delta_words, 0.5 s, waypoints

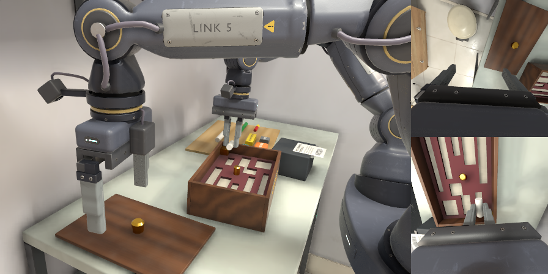R 85 305 783, -3 100 -9, -96 -1 29, 16. L -105 239 379, 0 100 0, 26 0 96, 110. Base. Camera 416, 2 35 94, 100 -5 0

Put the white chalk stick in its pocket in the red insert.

R left 1 down 32 near 7 ccw 1 close 2 L right 0 B500500500
